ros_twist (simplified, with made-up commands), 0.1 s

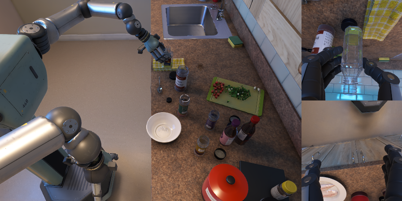R 470 -272 173, 0 0 -100, 0 100 0, 126, tips 0 -75 145, 23 74 147, 0 74 147, -23 74 147. L 650 406 149, 70 1 -71, -1 100 1, 34, tips 0 26 145, 23 -25 146, 0 -25 147, -23 -25 147. Camera 651 -460 828, -7 62 -78, 100 8 -2

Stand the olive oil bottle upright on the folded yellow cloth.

right_twist: {linear: {x: 0.000, y: 0.000, z: 0.000}, angular: {x: 0.00, y: 0.00, z: 0.00}}
right_gripper: {position: 0.126}
right_thumb: {thumb_x: 0.000, thumb_y: 0.000, thumb_z: 0.000}
right_index: {index_x: 0.000, index_y: 0.000, index_z: 0.000}
right_middle: {middle_x: 0.000, middle_y: 0.000, middle_z: 0.000}
right_ring: {ring_x: 0.000, ring_y: 0.000, ring_z: 0.000}
left_twist: {linear: {x: 0.046, y: 0.229, z: -0.039}, angular: {x: -0.03, y: -0.05, z: 0.39}}
left_gripper: {position: 0.019}
left_thumb: {thumb_x: 0.000, thumb_y: 0.000, thumb_z: 0.000}
left_index: {index_x: 0.000, index_y: 0.000, index_z: 0.000}
left_middle: {middle_x: 0.000, middle_y: 0.000, middle_z: 0.000}
left_ring: {ring_x: 0.000, ring_y: 0.000, ring_z: 0.000}
